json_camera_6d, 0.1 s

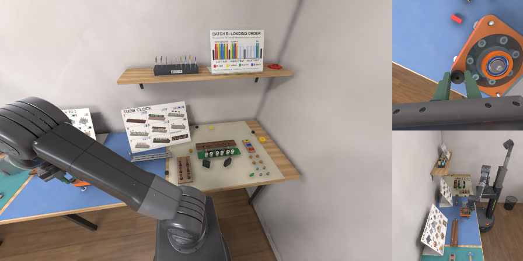R -618 242 649, 1 76 66, 72 -46 52, 25. Base. Head -9 41. Camera 723, 0 -75 -66
{"arm": {"position": [-0.618, 0.242, 0.649], "rotation": [-0.693, -0.468, 0.548, 0.721, -0.459, 0.520], "gripper": 0.025}, "base": [0.000, 0.000, 0.000], "head": [-0.149, 0.722]}

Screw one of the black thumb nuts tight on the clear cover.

{"arm": {"position": [-0.618, 0.241, 0.649], "rotation": [-0.413, -0.593, 0.692, 0.911, -0.274, 0.309], "gripper": 0.019}, "base": [0.000, 0.000, 0.000], "head": [-0.149, 0.722]}
